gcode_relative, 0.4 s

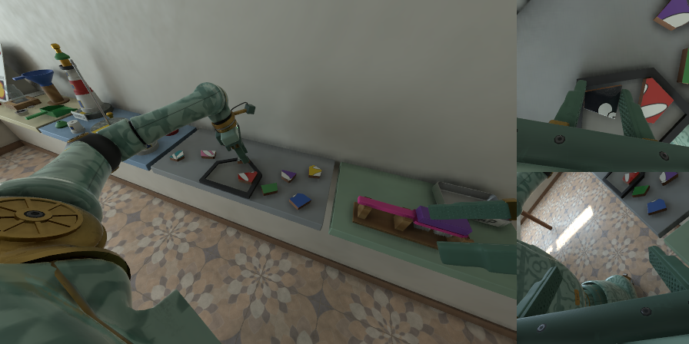R 434 -54 229, -19 80 -57, 92 -6 -39, 110. L 559 403 46, 27 -25 -93, -68 -73 0, 42. Camera 196 52 436, 57 46 -68, 62 -78 0

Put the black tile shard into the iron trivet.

T1 G91 G1 X0.0 Y-0.1 Z0.0
T2 G91 G1 X-0.9 Y0.0 Z-2.7 A0.0 B0.0 C0.0 S36.9
